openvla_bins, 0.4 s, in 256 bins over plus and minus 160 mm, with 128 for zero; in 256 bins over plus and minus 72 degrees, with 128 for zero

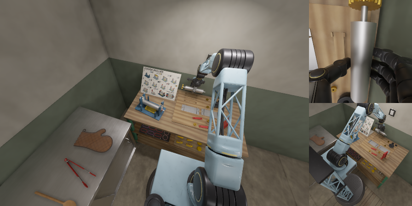R 422 -149 1117, 3 47 88, 32 -84 44, 40, tips 0 -32 175, 30 32 178, 0 32 178, -30 31 178. Base. Head 17 52. Camera 1774, 1 -62 -79

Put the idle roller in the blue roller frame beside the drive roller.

95 129 64 125 129 131 42 128 128 128 128 128 128 128 128 128 128 128 128 128 128 128 128 128
